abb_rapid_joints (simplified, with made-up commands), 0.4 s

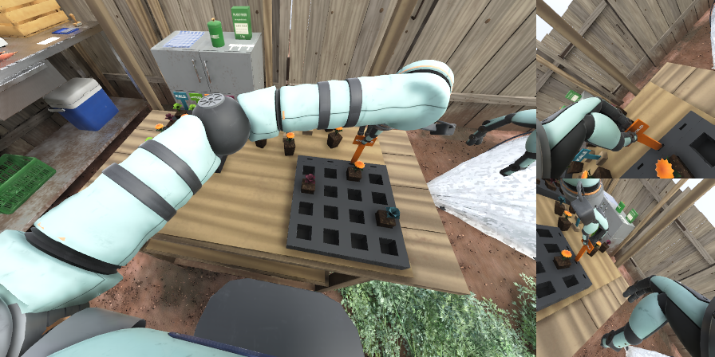R joints 25 97 4 119 114 -81 47, 453 -353 203, 0 0 -100, 97 25 0, 64, tips 12 1 104, 18 77 105, 3 77 105. L joints 102 6 -65 70 83 -111 117, 535 -161 143, 4 0 -100, -100 0 -4, 0, tips 13 -34 104, 18 -45 105, 4 -46 106. Torso joints 214. Base. Head 10 46. Camera 155 11 465, 56 12 -82, 17 -98 -3
T_ROB_R: MoveAbsJ [25.0,97.4,3.8,119.2,114.0,-80.8,47.2], v10, fine, tool0;
T_ROB_R: g_MoveTo 64.1;
T_ROB_R: Set_thumb [12.5,0.7,104.4];
T_ROB_R: Set_index [17.7,77.2,105.4];
T_ROB_R: Set_middle [3.3,77.5,105.0];
T_ROB_L: MoveAbsJ [101.9,6.2,-64.9,69.6,83.3,-111.3,116.6], v10, fine, tool0;
T_ROB_L: g_MoveTo 0.0;
T_ROB_L: Set_thumb [13.2,-34.2,103.9];
T_ROB_L: Set_index [18.4,-44.8,105.0];
T_ROB_L: Set_middle [4.3,-45.7,105.5];
Set_torso [213.5];
Set_base [0.0,0.0,0.0];
Set_head [10.1,45.7];

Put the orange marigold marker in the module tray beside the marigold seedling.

T_ROB_R: g_MoveTo 63.8;
T_ROB_R: Set_thumb [12.5,1.2,104.4];
T_ROB_R: Set_index [17.6,77.4,105.4];
T_ROB_R: Set_middle [3.3,77.4,105.0];
T_ROB_L: MoveAbsJ [101.2,6.1,-65.4,69.1,82.4,-110.6,116.8], v30, fine, tool0;
T_ROB_L: Set_thumb [14.2,-48.5,98.0];
T_ROB_L: Set_index [17.4,-37.0,102.2];
T_ROB_L: Set_middle [4.2,-41.3,103.6];
Set_base [0.1,-0.1,0.0];
Set_head [10.0,45.6];
